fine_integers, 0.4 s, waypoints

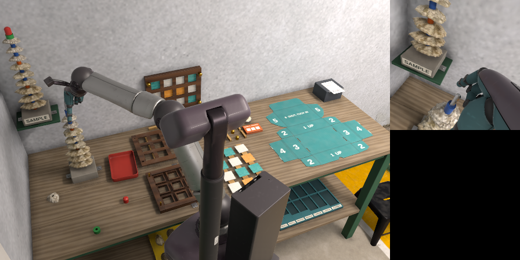R 703 176 345, 11 29 -95, 94 -35 0, 69, tips 15 -11 123, 15 103 125, 6 43 73, -10 41 62, -22 40 57. Base. Camera -425 540 1152, 57 -52 -64, -67 -74 1
70300,17644,34478,-24110,-16819,-3856,6887,1489,-1088,12343,1521,10265,12473,606,4334,7265,-965,4083,6208,-2196,3995,5660,0,0,0

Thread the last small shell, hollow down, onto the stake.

70054,16838,34681,-24033,-16921,-3822,7157,1529,-1164,12341,1540,10614,12401,600,4344,7449,-964,4071,6549,-2169,3980,5848,8,1,0
